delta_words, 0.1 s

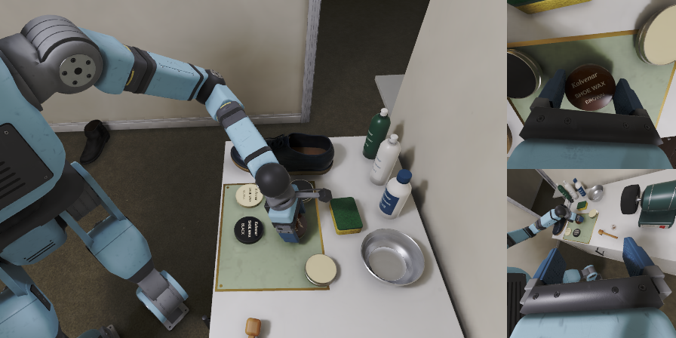R -256 360 -36, 71 47 52, 40 34 -85, 94. L 61 745 434, 30 95 -9, -28 0 -96, 77. Camera 781, -5 77 64, 100 6 0

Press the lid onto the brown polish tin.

R right 0 L right 0 close 11
